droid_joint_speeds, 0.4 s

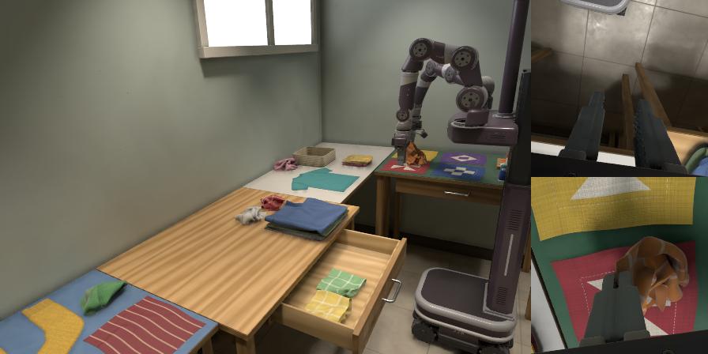R joints 43 67 -1 84 0 27 -135, 411 -512 921, 2 -2 -100, -100 -5 -2, 3. L joints -1 15 47 113 2 5 0, 318 183 981, 0 0 -100, -2 100 0, 31. Torso joints 851. Base. Camera -40 1836 1485, 53 -78 -32, -84 -54 -7

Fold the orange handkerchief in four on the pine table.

[-0.06, -0.52, 0.05, 0.46, -0.01, -0.04, 0.07, 1.00, 0.00, 0.00, 0.00, 0.00, 0.00, 0.00, 0.01, 0.67, 0.000, 0.000, 0.000, 0.000]
